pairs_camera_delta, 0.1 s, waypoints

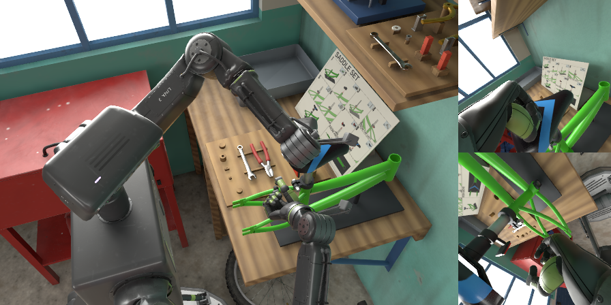R 121 81 1027, -42 -74 53, -2 59 80, 8, tips 17 31 106, 18 63 108, 7 43 74, -10 40 66, -22 39 59. L 217 -16 987, 29 45 85, 0 88 -47, 0, tips 25 -42 82, 19 -41 121, 6 -44 74, -10 -40 66, -22 -38 60. Base. Camera 1898, -5 -65 -75

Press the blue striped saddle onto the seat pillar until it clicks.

R: position x=+2 y=-1 z=+2 rotation rx=+0.0 ry=+0.2 rz=+0.1 grip=+1 thumb thumb_x=-1 thumb_y=+0 thumb_z=+0 index index_x=+0 index_y=+0 index_z=+0 middle middle_x=+0 middle_y=+0 middle_z=+0 ring ring_x=+0 ring_y=+0 ring_z=+0 little little_x=+0 little_y=+1 little_z=+0 | L: position x=+0 y=+11 z=+14 rotation rx=-0.6 ry=-1.6 rz=+1.1 thumb thumb_x=-3 thumb_y=-1 thumb_z=-1 index index_x=-1 index_y=-1 index_z=+1 middle middle_x=+0 middle_y=+0 middle_z=+0 ring ring_x=+0 ring_y=+0 ring_z=+0 little little_x=+0 little_y=+0 little_z=+1 | base forward=+0 left=+0 turn_left=+0.0
